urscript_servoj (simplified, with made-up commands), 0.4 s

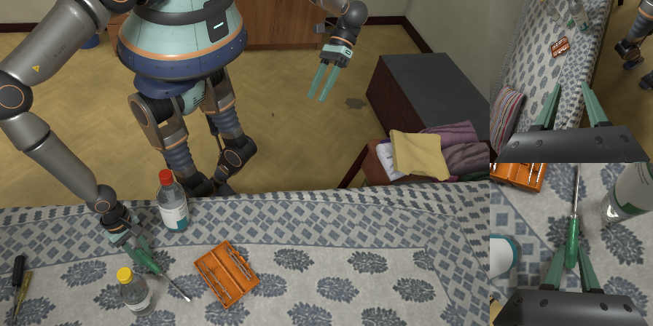R joints 29 75 -95 86 -155 10 66, 288 -473 16, 34 2 -94, 1 -100 -2, 24. L joints 37 45 -42 110 85 -70 103, 420 88 304, 9 -69 -72, -84 34 -42, 40. Torso joints 378. Camera 730 -609 896, -39 50 -77, 76 64 3
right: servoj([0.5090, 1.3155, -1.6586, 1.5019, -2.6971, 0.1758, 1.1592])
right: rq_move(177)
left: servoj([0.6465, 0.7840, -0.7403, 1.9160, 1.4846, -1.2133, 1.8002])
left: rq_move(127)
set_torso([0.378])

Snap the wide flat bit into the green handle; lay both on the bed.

right: servoj([0.5071, 1.3156, -1.6561, 1.5028, -2.6993, 0.1769, 1.1608])
right: rq_move(133)
